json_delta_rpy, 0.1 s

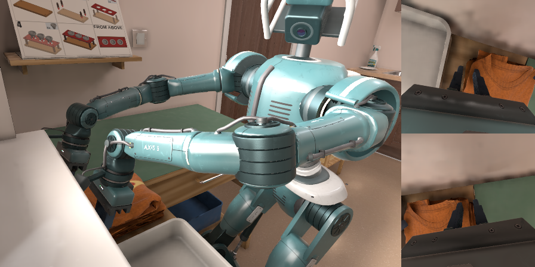R 657 -131 74, 34 20 -92, 34 -94 -8, 24. L 576 52 74, 32 4 -95, 29 -96 6, 24. Base. Camera 585 549 516, -40 -83 -39, -91 41 7

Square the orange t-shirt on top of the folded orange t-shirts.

{"right": {"position": {"x": -1.2, "y": -1.4, "z": 2.7}}, "left": {"position": {"x": -1.7, "y": 0.5, "z": 3.5}}}
